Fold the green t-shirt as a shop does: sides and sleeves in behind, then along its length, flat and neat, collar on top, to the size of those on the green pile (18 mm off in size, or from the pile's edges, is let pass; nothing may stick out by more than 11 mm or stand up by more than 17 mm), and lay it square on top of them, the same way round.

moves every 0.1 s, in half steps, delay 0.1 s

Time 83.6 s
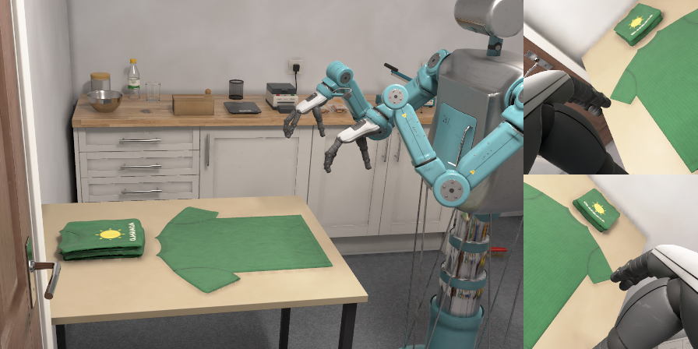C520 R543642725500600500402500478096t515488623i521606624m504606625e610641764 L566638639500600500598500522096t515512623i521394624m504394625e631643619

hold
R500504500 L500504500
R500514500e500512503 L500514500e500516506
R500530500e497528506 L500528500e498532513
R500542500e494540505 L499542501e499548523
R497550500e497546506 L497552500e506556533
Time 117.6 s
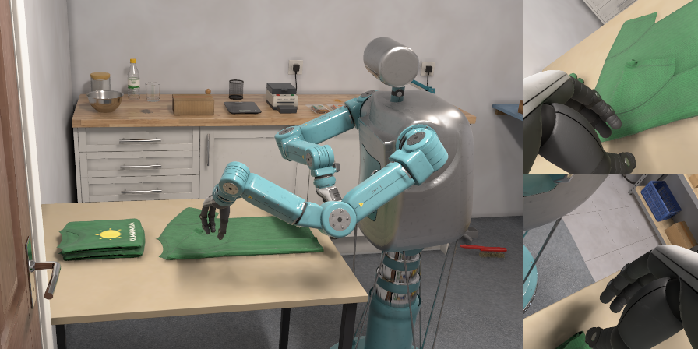C520 R564695658486598516562522425030t515524624i521569625m504569625e530653733 L481687624500600501564501423030t515475624i521431625m504430625e561663605

B503471580
B503472579
B503473576
B502474573
B502476568
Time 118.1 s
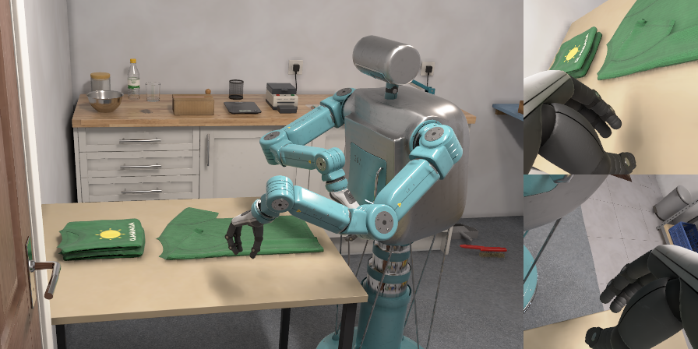C520 R572695655482598512582522447030t515524624i521569625m504569625e518653717 L503687599500600500584501445030t515475624i521431625m504430625e585663604

B502478563
B502480556
B501483548
B501486540
B500489532
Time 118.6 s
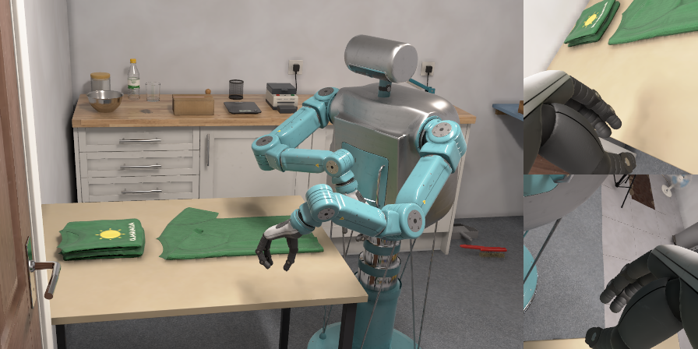C520 R579695655480598508591522464030t515524624i521569625m504569625e513653705 L522687586500600500593501463030t515475624i521431625m504430625e601663607

B500492523
B500495513
hold
hold
hold
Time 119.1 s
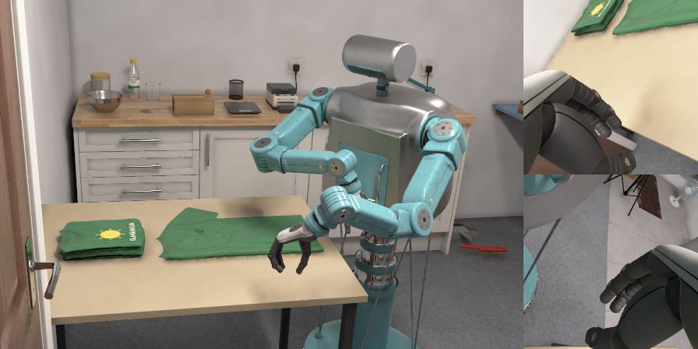C520 R580695655479598507592522468030t515524624i521569625m504569625e513653702 L527687584500600500595500468030t515475624i521431625m504430625e605663609

hold
R483494511499506499500t500501500m500499500 L500498508500502500500i500501500m500501500
R465488521497510497500t500502500i500499500 L502496517500504500500t500498500i500502500
R452486531497514497500t500507498i500496499m500498499 L503496524500506500500t500493499i500505499m500503499
R448486532497516497500t500501500i500499500m500499500 L503496527500506500500t500499500i500501500m500501500
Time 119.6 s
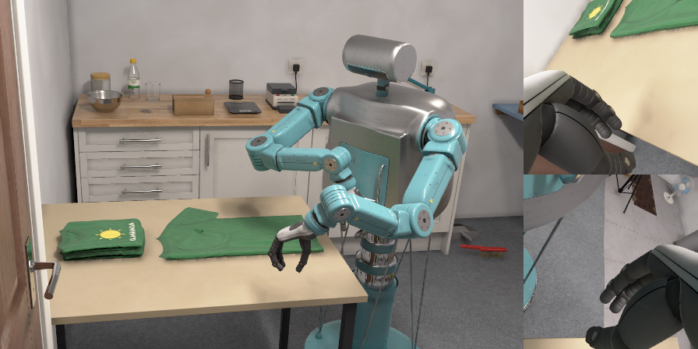C520 R574694659481598506590520462027t515527624i521568625m504568625e507653708 L527686587500600500594500465026t515473624i521433625m504432625e605664609

R445484532497518494500t500505499i500498500m500498500 L505496528500506500500
R442484535497518494500t501508498i500496499m500497499 L503496533500506500500
R438484539497520494500t500498501i500500501m500501501 L503496535500506500500
R433484540496522496500i500502501m500502501 L504498540501508499500i500499500
R430484543496522496500 L504498543501508499500
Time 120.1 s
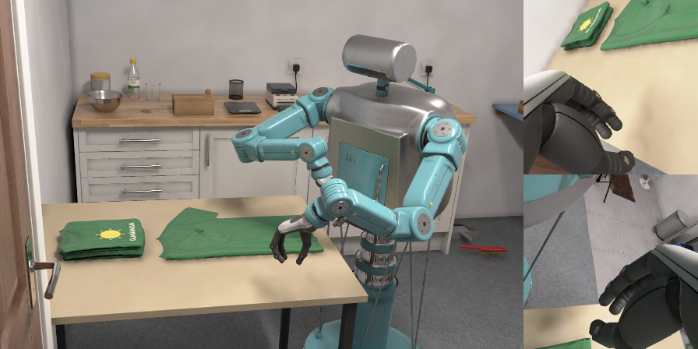C520 R559689668487599506583514446024t515529624i521567625m504567625e495653727 L528685596500600500592500460026t515474624i521433625m504432625e607667611

R428484542497524494500 L505496547500508500500
R425486545496524493500 L507498551500510500500
R422488545496526493500t500499500 L505498553500510500500
R420490546495526494500 L505498555500510500500
R420490544495528494500 L508498558500510500500
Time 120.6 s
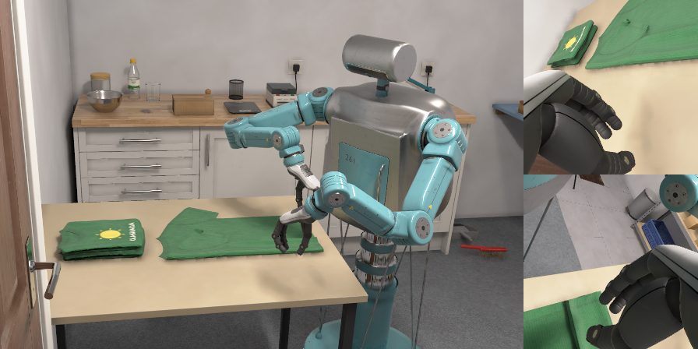C520 R539686680494600503570506429027t515526625i521568626m504568626e489649755 L530685609499600500588500453027t515474624i521432625m504432625e607672615

R419492545496528493500 L509500563501510499500
R419494545496528493500 L507500567501510499500e510510505
R418498544496524496500 L507500570500510500500e508508503
R419500542497520497500 L509502571500514500500
R419502539499516499500 L508502574500518500500e498510513
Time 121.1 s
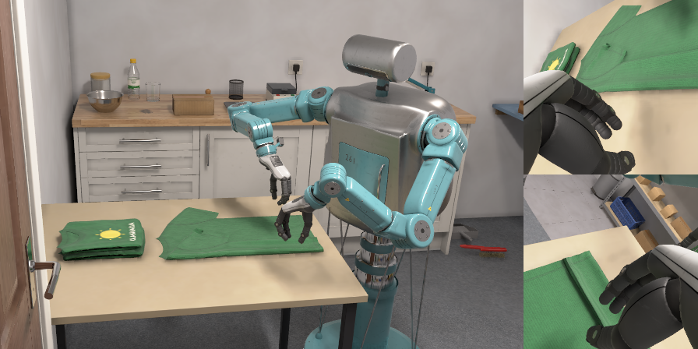C520 R519684692500600500552500415027t515526625i521568626m504568626e491641781 L532685626500600499583500444027t515474624i521432625m504432625e609675617

R419506539500512500500 L507504578501522499500e500502503
R419508539500510500500 L507508581501524499500e497502506
R419510539500510500500 L508510582500524500500e497502503
R421510538500510500500 L509512587501524501500e496502504
R425512537501510501500 L509514587501524499500e493504510
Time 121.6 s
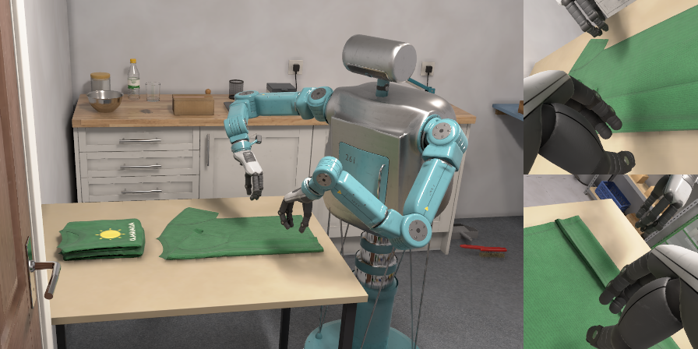C520 R498686702500600499543499410027t515526625i521568626m504568626e496635793 L534687647500600499570500428027t515474624i521432625m504432625e608676619

R426516535501510501500 L508516588501524499500e488498508
R428518534500510500500 L508520591500524500500e487492501
R429520533500510500500 L509522590501522501500e484492501
R431520531501510501500 L509522590503522500500
R434522529501510501500 L509522590501522499500
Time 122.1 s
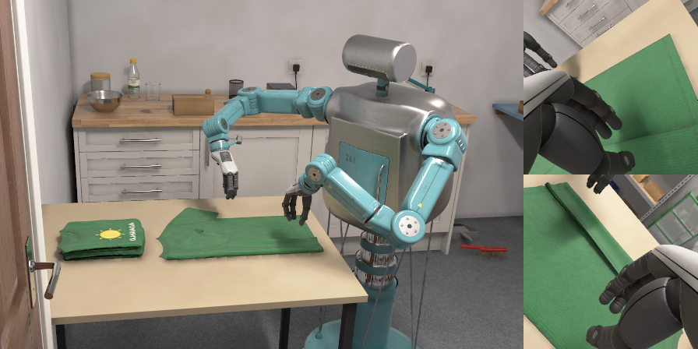C520 R480691711500600500535500406027t515526625i521568626m504568626e498633796 L537692671500600500553500415027t515474624i521432625m504432625e604675621

R437522526500510500500 L509524590500520500500
R441524525500508500500 L509524587500520500500
R445524523501508501500 L508524585501520501500
R448524521501508501500 L508524582501518501500
R450524519500508500500 L508524580500516500500
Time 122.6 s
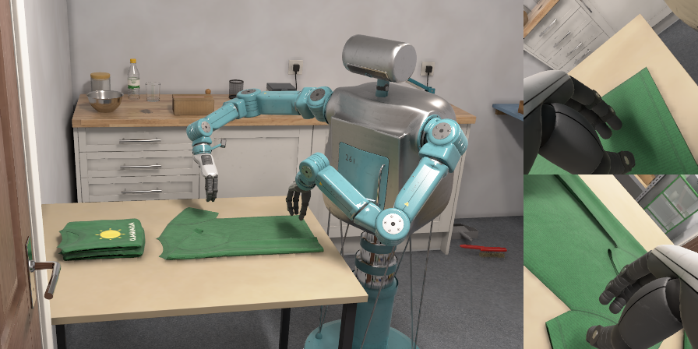C520 R464697717500600500527500404027t515526625i521568626m504568626e497636795 L539698693499600500537500407027t515474624i521432625m504432625e598679632

R454524518500506500500 L507524575501516499500
R455524517500506500500 L507522572500516500500e474490522
R461524514501506501500 L507520567500514500500e467474506
R464522514501506501500 L506518563500512500500e463468501
R468522510500506500500 L505518558503512500500e467474509
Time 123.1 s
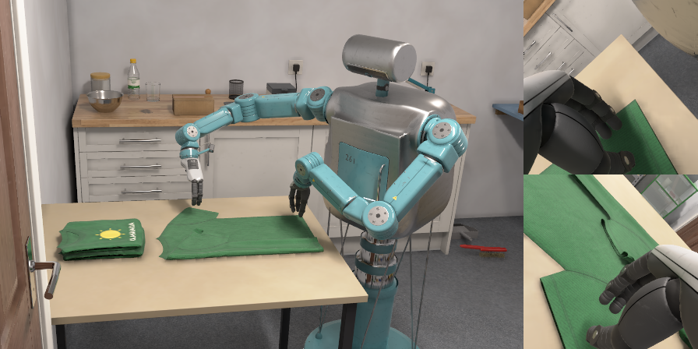C520 R453703722500600500522500402027t515526625i521568626m504568626e496639791 L541703712500600499525499403027t515474624i521432625m504432625e591675638

R471520510 L505516550501510501500e473480512
R483512505 L503510530500506500500e484488509
R494504503501502501500 L501504510e494494503
hold
hold
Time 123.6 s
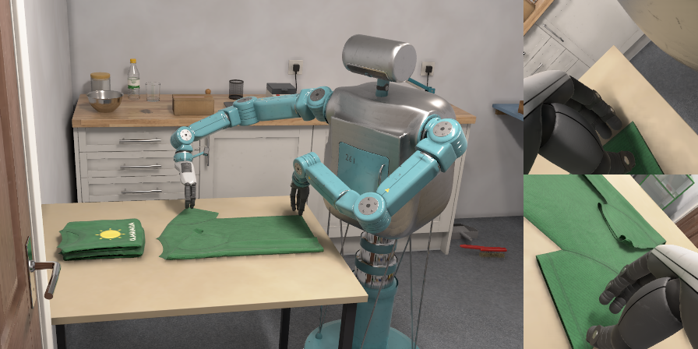C520 R450706723500600500520500402027t515526625i521568626m504568626e495641789 L542706719500600499520499402027t515474624i521432625m504432625e587672639

R500500500 L500500500
R500502500 L499502501
R499506501 L500508503e497496494
R500512503 L500514503e496492493
R498516504 L499516501e496492493
R500516503 L500516503e499496496
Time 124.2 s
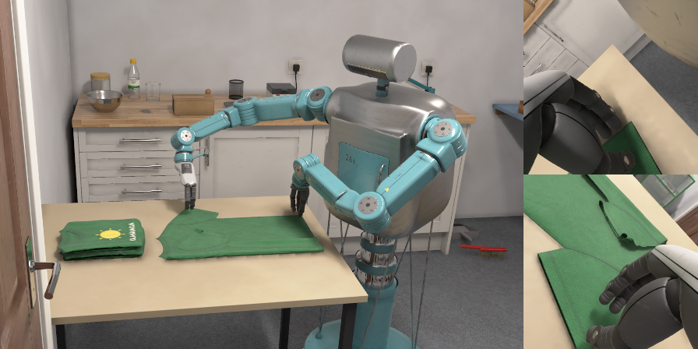C520 R450708724500600500520500402027t515526625i521568626m504568626e495642788 L542708719500600499520499402027t515474624i521432625m504432625e586671639

R499516501 L501516501
R500514500 L500514500
R500512500 L500512500
R500510500 L500510500
R500508500 L500506500
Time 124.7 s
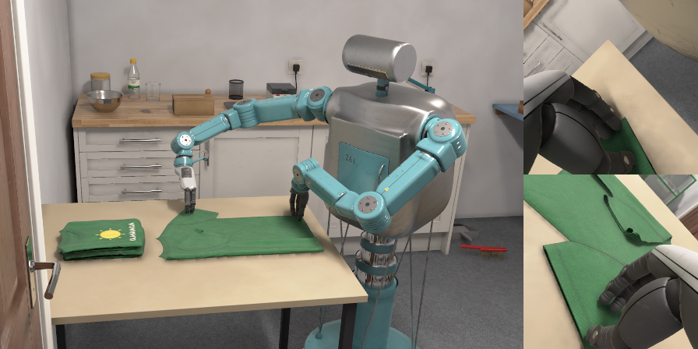C520 R449711724500600500520500402027t515526625i521568626m504568626e495643787 L542711719500600500520500402027t515474624i521432625m504432625e587671639

L500506500
hold
R500506503500500500500 Lt500500501
hold
hold
R500506500t500503500i500497500m500497500 L500506497t500497500i500501501m500502501
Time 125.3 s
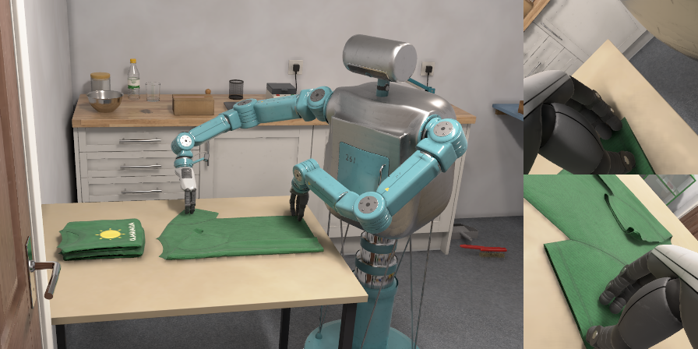C520 R449711724500600500520500402027t515526624i521568626m504568625e495644788 L542711720500600500520500402026t515474625i521433625m504433625e586671639

R500506497t500505500i500494500m500495500e497494497 Lt500494499i500504500m500504500
R502506496t500505500m500495500 L500506494t500494500i500505500m500505500
R502506496t500505500i500494500m500495500 L502508493t500495500i500506500m500505500
R502506496t500505500i500494500m500495500 L502506493t500496500i500505500m500505500
Rt500505500i500494500m500495500 L500506494t500495500i500505500m500505500
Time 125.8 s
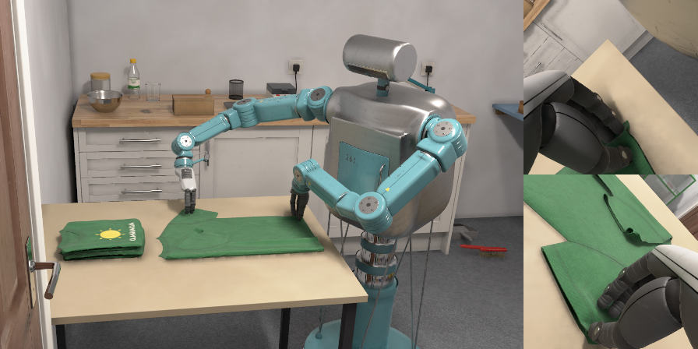C520 R450711723500600500520500402014t515532625i521560626m504561625e495643787 L542711719500600500520500402014t515468625i521439625m504439625e587671638

R500506497t500505500i500494500m500495500 L500508494t501495500i500505500m500505500
R502506496t500505500i500493500m500495500 L500506494500500500500t500495500i500505500m500505500
R502506496t500505500i500493500m500495500 L500508492t500494500i500505500m500505500
R502506496t500506500i500492499m500494500 L500508492t500494500i500506500m500505500
Rt500506500i500494498m500494500 Lt500493500i500506500m500506500
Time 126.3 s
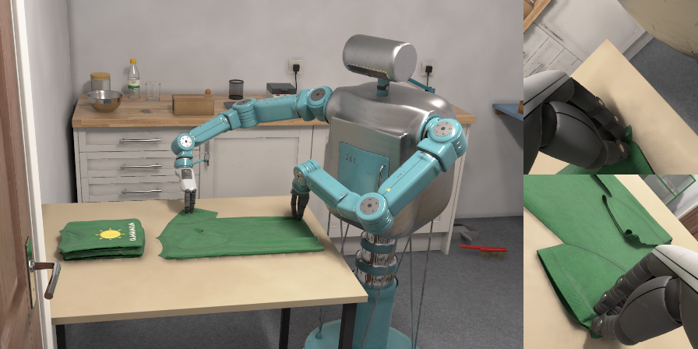C520 R450711722500600500519500402000t515537625i521552626m504553626e495643787 L542711718499600500520500402001t515462625i521446626m504446626e588671637

R502506496t500504499m500494499 L500508494t501492499i500507498m500506499
Rt501506498i499496499m500499499 Lt501497499i500503499m500507499
Rt501511497i499494498m500498498 Lt501492497i500506498m500503498
Rt501513496i499492497m500498498 Lt501486496i500508498m500504498
L500508494i499508497
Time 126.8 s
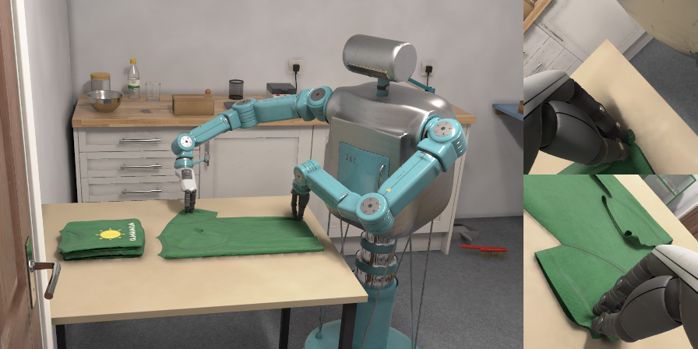C520 R450711721500600500519500402000t514538625i522551626m504550625e494643786 L543711717499600500520500402000t514463626i522449626m504448626e588671637

Lt502485496m500504498
hold
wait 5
R500494500 L499502499
R501484499 L499496499
R502476496 L499490499e493490495
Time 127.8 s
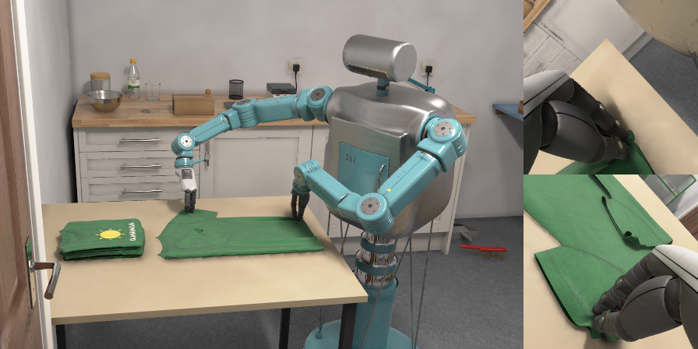C520 R450710721500600500520500402000t514539625i522551626m504550625e495642787 L542711717500600500520500402000t514462626i521448626m503448626e588671636

R502472493 L501488499e490484490
R500470489 L501488499e489480488
R502468485 L502488496e491482487
R504466480 L502486493
R507464478 L503486492
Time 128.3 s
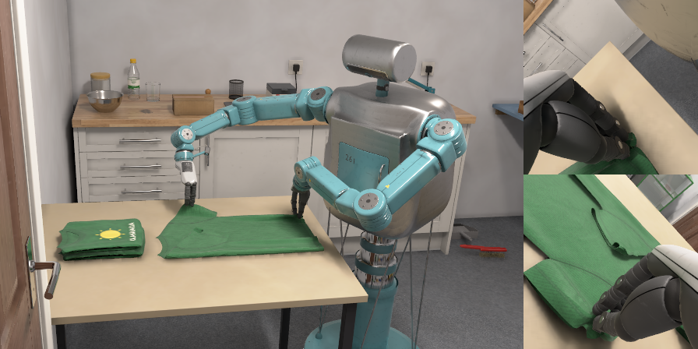C520 R451702718500600500520500402000t514539625i522551626m504550625e494640787 L543707716500600500520500402000t514462626i521448626m503448626e585667633

R507462472 L502486490
R507460466 L502486487
R507458461 L502486485e499486484
R509458456 L503486486e498480480
R509460451 L505488485e497478479
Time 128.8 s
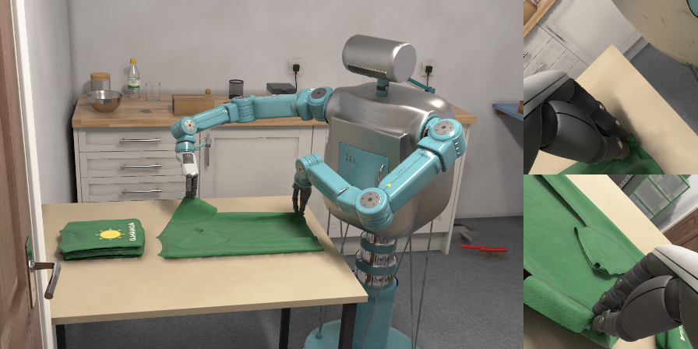C520 R452691709500600500520500402000t514539625i522551626m504550625e492638784 L544704713500600500520500402000t514462626i521448626m503448626e585664630

R512462445 L505490482e499480479
R512464442 L505490479e502486479
R514468441 L505490479
R514478438 L505494479
R514486435 L505496479
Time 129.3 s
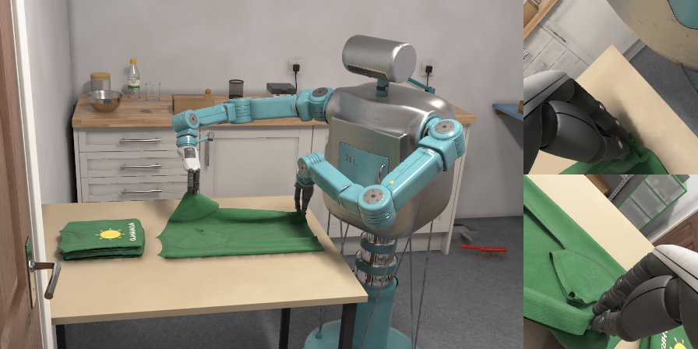C520 R456683694500600500520500402000t514539625i522551626m504550625e488638775 L545701708500600500520500402000t514462626i521448626m503448626e586661624

R512500437 L505500479
R514514438 L505502479
R512524440 L505504479
R512530442e496510455 L504506480
R512532445 L505508482
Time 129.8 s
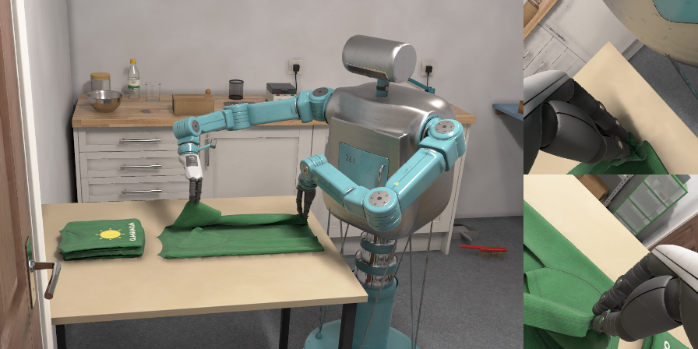C520 R459687678500600500520500402000t514539625i522551626m504550625e486641762 L546702702500600500520500402000t514462626i521448626m503448626e589661620

R510534449 L503510483
R510536455 L505510485
R510538461 L503510486
R507536466 L503510489
R507534469 L502510490
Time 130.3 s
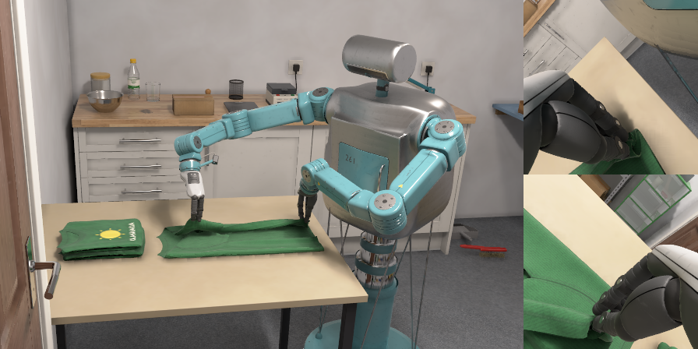C520 R461696667500600500520500402000t514539625i522551626m504550625e487645752 L547704698500600500520500402000t514462626i521448626m503448626e592662618

R504530475 L503512492
R504530480 L502512493
R505526485 L502510496
R503524489 L502508496
R502522490 L502508496
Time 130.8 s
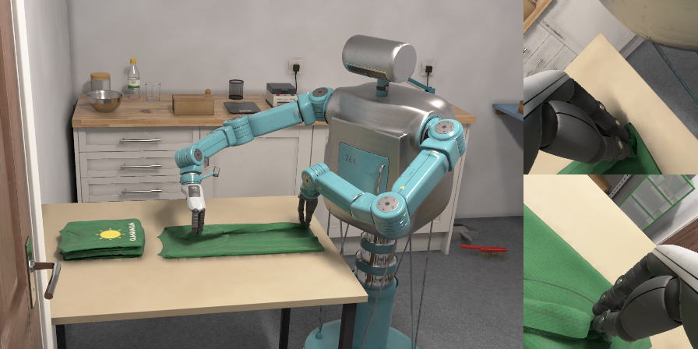C520 R462703661500600500520500402000t514539625i522551626m504550625e489649746 L547707697500600500520500402000t514462626i521448626m503448626e594663617

R500520494 L500508497
hold
hold
R500500500
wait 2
R500502500 L500502503
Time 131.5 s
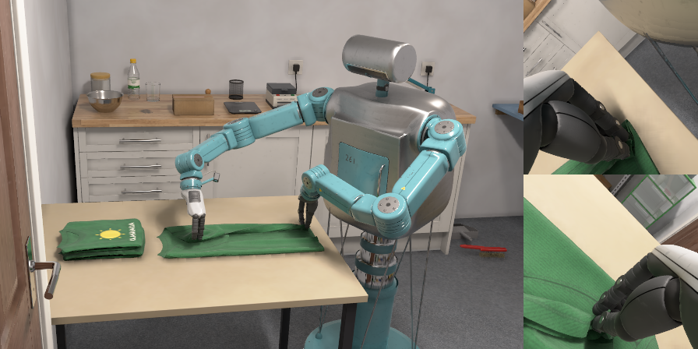C520 R462706661500600500520500402000t514539625i522551626m504550625e489650745 L547708696500600500520500402000t514462626i521448626m503448626e595663617

R500504500 L498502504
R501508499 L498504507
R500508497 L498504507
R499508499 L498504507
R500506500 L498504504
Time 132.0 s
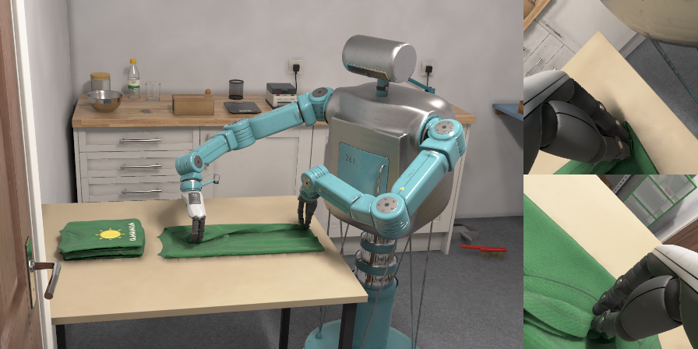C520 R462707660500600500520500402000t514539625i522551626m504550625e490651745 L547709698500600500520500402000t514462626i521448626m503448626e594664618

hold
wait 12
Ri498492497 Lt502487496i500508497m501504498
R500502497t502504498i499499499m500504500 Lt502494497i500502499m501498499
Rt501492499i500510500m500514501 L500500497t501506498i500490500m500489499
R500502494t502485500i500516500m500518501 L502500496t501513499i499483501m500488500
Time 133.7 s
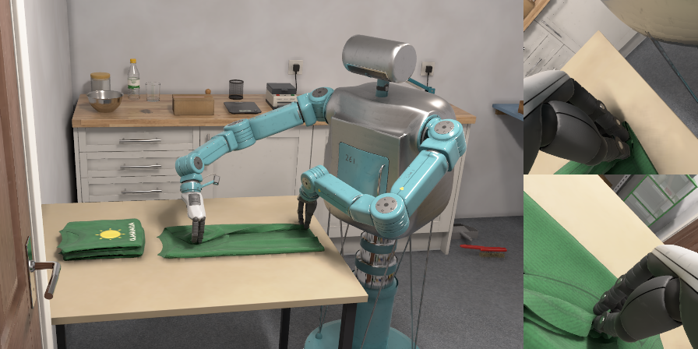C520 R462708660500600500520500402000t514539624i521553626m504554625e490651744 L547709698500600500520500402001t515462625i521447626m504444625e594664618

R502500493t501484500i500517500 L502500493t501515499i500482500m500486500
R503500492t500491500i500510499m500508500 L503500492t500510500i500490499
R502500490 L503500492t500504500
R502500490i500501500 L503500492
R502500490 L502500490
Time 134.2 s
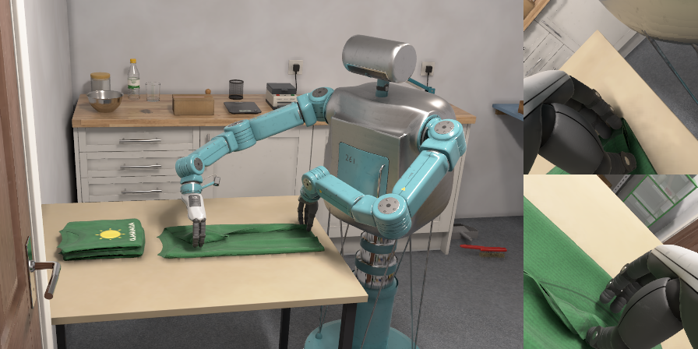C520 R463708658500600500520500402030t515525624i521569625m504569625e490651742 L548709696500600500520500402030t515476624i521431625m504431625e595664617

R502500490 L502500487
R503500486 L503500483
R505500482 L504500480
R505500479 L505500479
R504500477 L507500478
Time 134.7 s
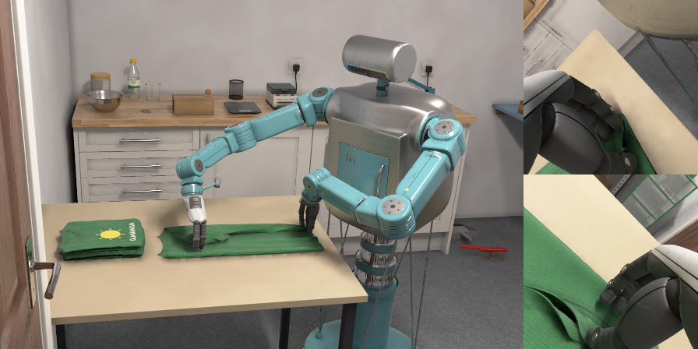C520 R464708654500600500520500402030t515524624i521570626m504569625e491651738 L548709692500600500520500402030t515476624i521431625m504430625e598663614

R505500479 L507500478
R504500480 L507500478
R503500483 L505500479
R503498483 L504498480
R505490485 L503492483
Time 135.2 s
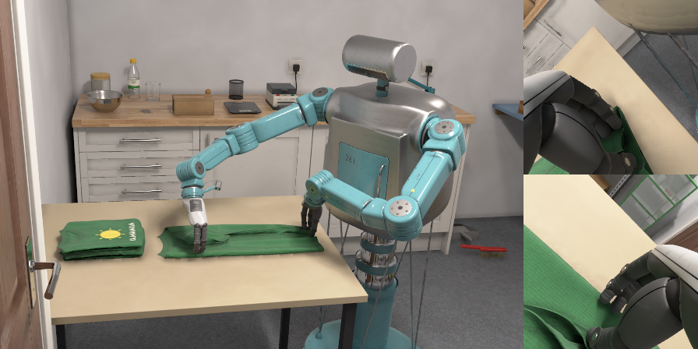C520 R465708649500600500520500402030t515524624i521570626m504569625e492651733 L550709686499600500520500402031t515476624i521431625m504430625e601662611

R506482486 L503484486
R509474489e496482498 L503476486
R512468489 L503472486
R513460491 L503466486
R514458492 L502462487
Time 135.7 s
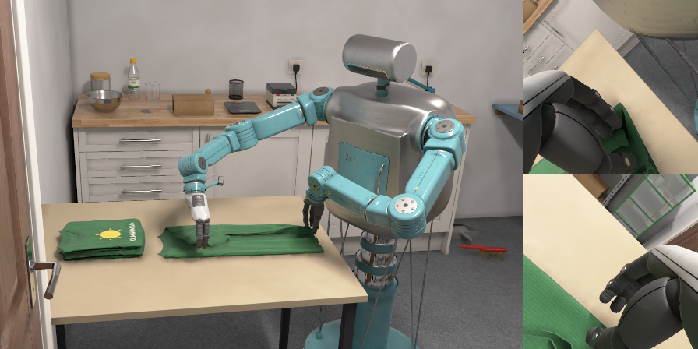C520 R467701646500600500520500402030t515524624i521570626m504569625e491647732 L551703682499600500520500402031t515476624i521431625m504430625e603659608

R513452493 L500456489
R512454495 L502458490
R507470496 L503472494
R503488497
hold
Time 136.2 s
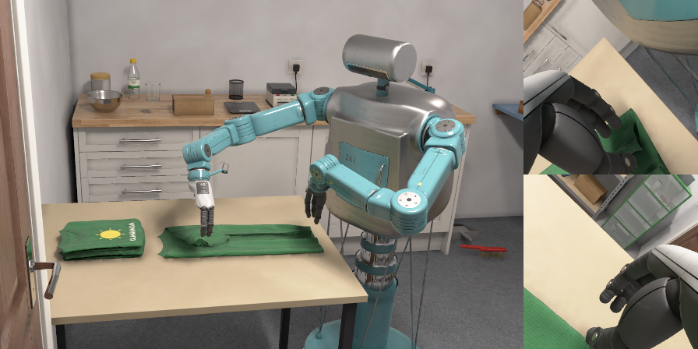C520 R469692645500600500520500402030t515524624i521570626m504569625e490643733 L551695680500600500520500402031t515476624i521431625m504430625e602655605

hold
R496502525506500500500
R491506552511500503500
R488510563514500503500
R489514556515500502500
R491516546515500502500
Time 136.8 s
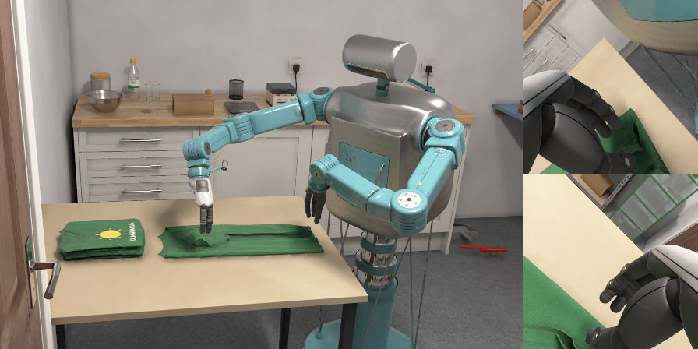C520 R468693655498600508520508402030t515524624i521570626m504569625e488643740 L551695680500600500520500402031t515476624i521431625m504430625e602655606

R491516541517500503500
R493518534517500503500
R493522528514500503500e497492503
R496528523
R496532520503500500500
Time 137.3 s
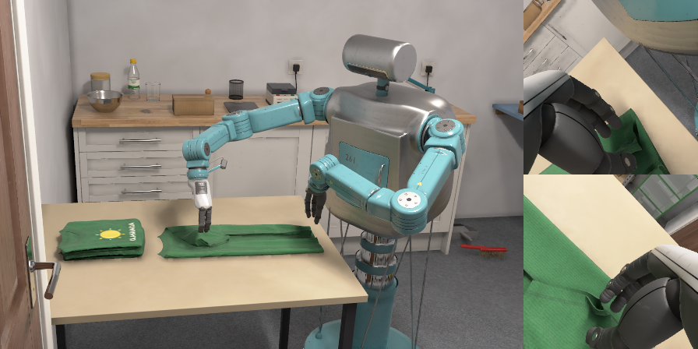C520 R466698664496598521519521404030t515524624i521570626m504569625e487642743 L551695680500600500520500402031t515476624i521431625m504430625e602655606

R497536514
R497534508
R500524497
R505516487
R507510478
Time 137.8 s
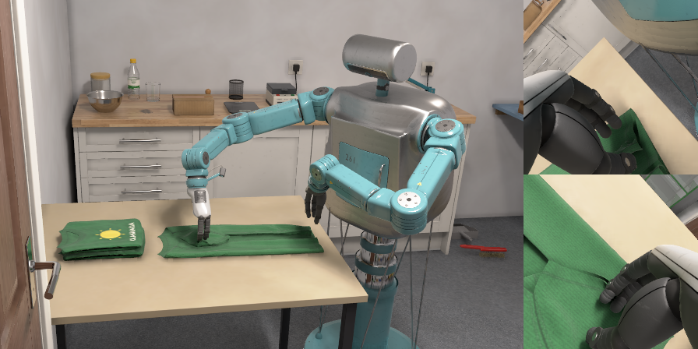C520 R465706666496598521519522404030t515524624i521570626m504569625e488645743 L551695680500600500520500402031t515476624i521431625m504430625e602655606

R505510473
R505508473
R504508477
R502508485
R503508492
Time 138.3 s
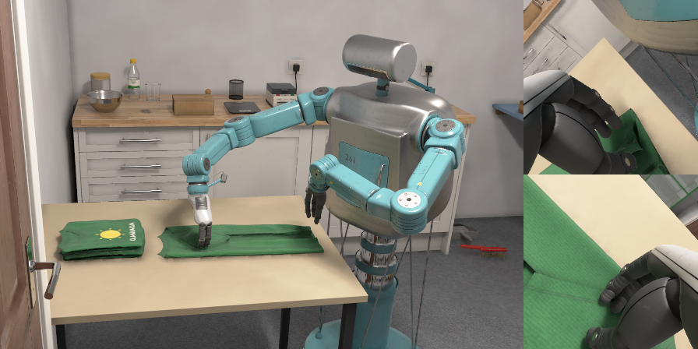C520 R467708660496598521519522404030t515524624i521570626m504569625e490647736 L551695680500600500520500402031t515476624i521431625m504430625e602655606

hold
R500498500
R499484501
R497468506
R497460511
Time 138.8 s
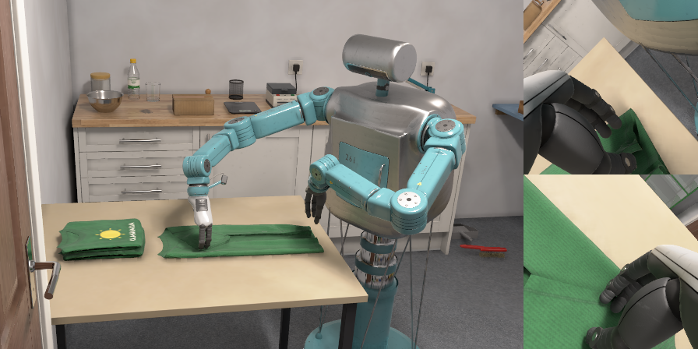C520 R467707660496598521519522404030t515524624i521569626m504569625e489645737 L551695680500600500520500402031t515476624i521431625m504430625e602655606

R497462517
R495476527
R491490541
R488498558
R486500567
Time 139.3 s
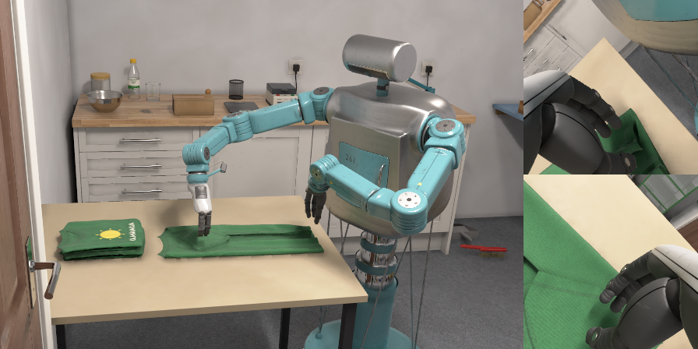C520 R465701667496598521519522404030t515524624i521569626m504569625e487643746 L551695680500600500520500402031t515476624i521431625m504430625e602655606

R484500572e493490563
R485500569
R485500557
R490502542
R495508524
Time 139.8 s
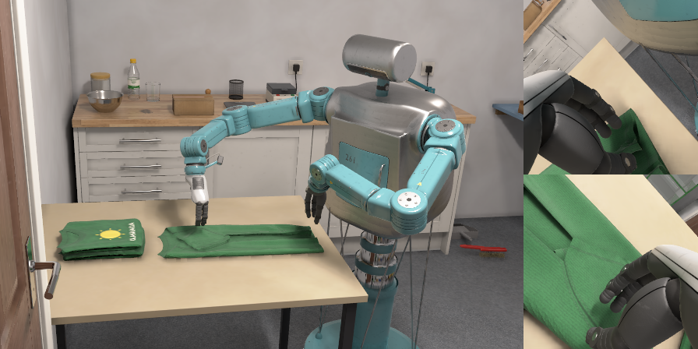C520 R462701684496598521519521404030t515524624i521569626m504569625e487642761 L551695680500600500520500402031t515476624i521431625m504430625e602655606

R498518513
R500528506
R498532504
R500530503
R499522501
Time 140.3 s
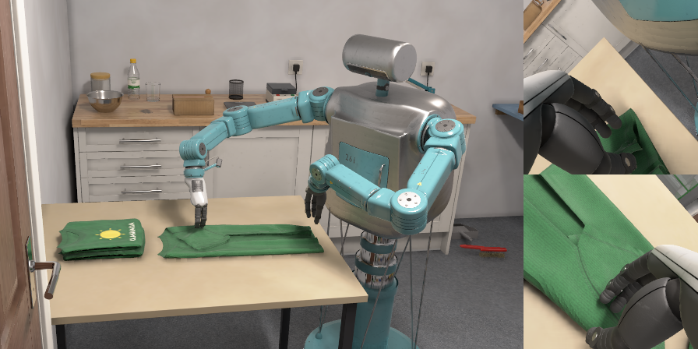C520 R461706687496598521519522404030t515524624i521569626m504569625e488644761 L551695680500600500520500402031t515476624i521431625m504430625e602655606

R500512500
hold
hold
hold
R501496501
R506488503
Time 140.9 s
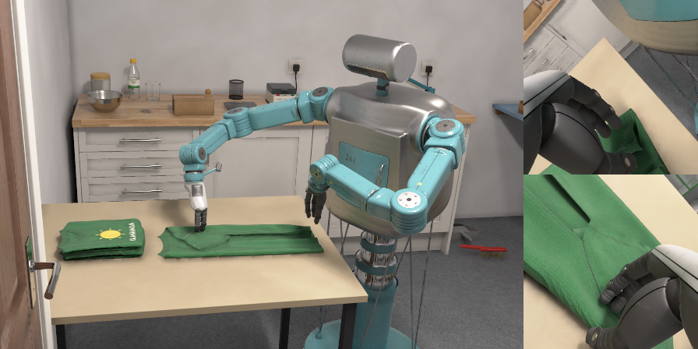C520 R461708687496598521519522404030t515524624i521569626m504569625e488645761 L551695680500600500520500402031t515476624i521431625m504430625e602655606

R510476505
R512466508
R518456511
R521448511
R524440514
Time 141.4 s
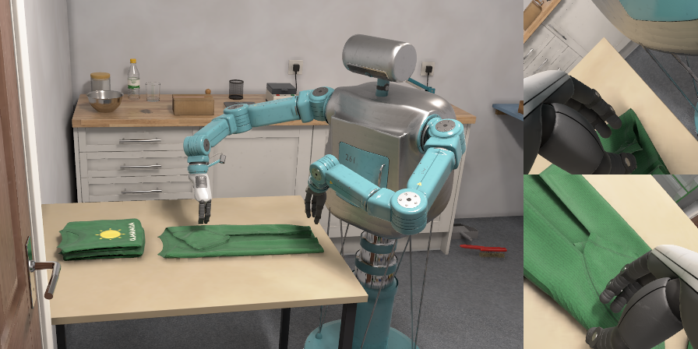C520 R465699689496598521519522404030t515524624i521569626m504569625e487641766 L551695680500600500520500402031t515476624i521431625m504430625e602655606

R525440512
R517460509
hold
hold
hold
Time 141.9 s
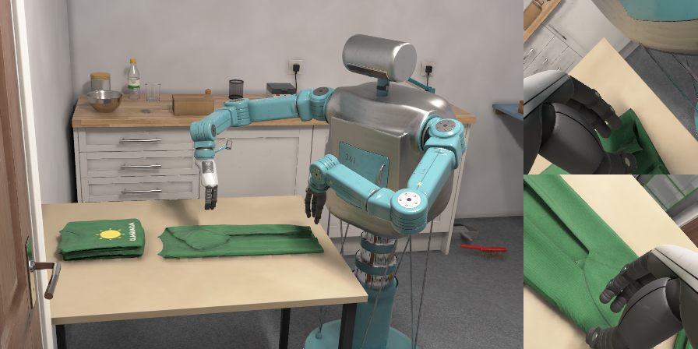C520 R468691691496598521519522404030t515524624i521569626m504569625e487638770 L551695680500600500520500402031t515476624i521431625m504430625e602655606

B500502497
B498506487
B496511473
B495517459
B494523447
